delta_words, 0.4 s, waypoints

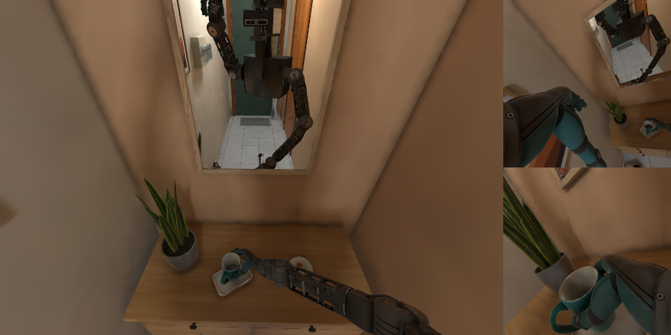R -84 812 412, -85 50 -18, -21 -1 98, 70, tips 15 5 124, 20 90 125, 4 90 125, -13 90 121. L -200 -37 140, 0 100 -1, 46 -1 -89, 96, tips 15 12 123, 21 -106 124, 4 -106 125, -13 -107 122. Base. Camera 913, 0 59 80, 100 0 0

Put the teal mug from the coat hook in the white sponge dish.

R down 33 near 3 tipaway 0 close 15t501533495i500481499m500489499r501494500 L away 1
